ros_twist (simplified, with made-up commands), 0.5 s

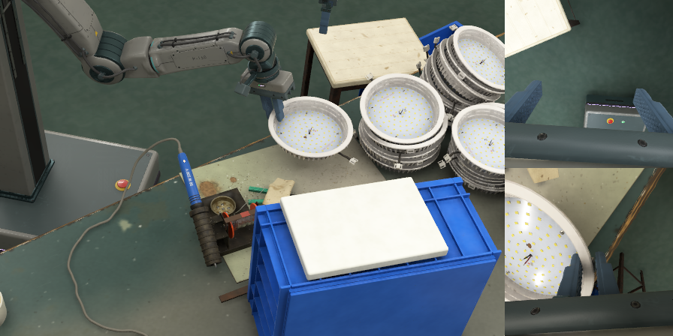R 658 -159 103, 25 1 -97, -92 30 -24, 15. L 724 240 113, 0 0 -100, 0 -100 0, 110. Camera 796 -1494 1357, -9 67 -73, 98 20 6

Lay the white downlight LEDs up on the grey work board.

right_twist: {linear: {x: -0.001, y: 0.000, z: -0.078}, angular: {x: 0.00, y: 0.00, z: 0.00}}
right_gripper: {position: 0.000}
left_twist: {linear: {x: -0.001, y: 0.000, z: -0.078}, angular: {x: 0.00, y: 0.00, z: 0.00}}
left_gripper: {position: 0.110}
